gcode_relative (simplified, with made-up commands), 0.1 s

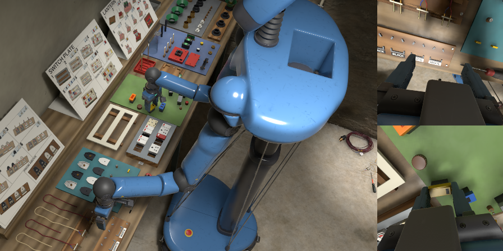R 458 -195 48, 0 0 -100, -40 -92 1, 44. L 405 456 128, 0 0 -100, 0 -100 0, 94. Base. Camera 84 985 1508, 9 -61 -79, -95 -28 11

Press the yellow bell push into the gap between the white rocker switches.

T1 G91 G1 X0.0 Y0.0 Z0.0 A0.0 B0.0 C0.0 S34.4
